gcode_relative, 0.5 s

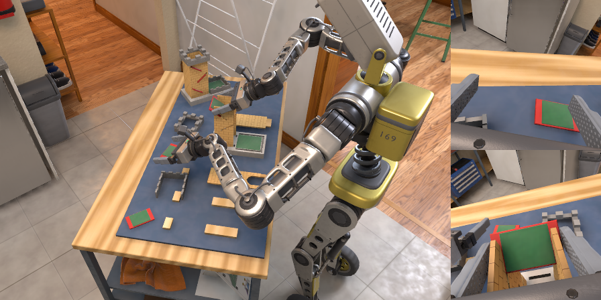R 485 172 198, 76 40 -51, 47 -88 0, 81. L 545 386 104, 88 20 -44, 22 -98 -1, 110. Base. Camera -192 1007 1001, 44 -57 -69, -79 -61 0

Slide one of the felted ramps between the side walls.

T1 G91 G1 X-17.2 Y-8.7 Z-13.1 A0.0 B0.0 C0.0 S71.0
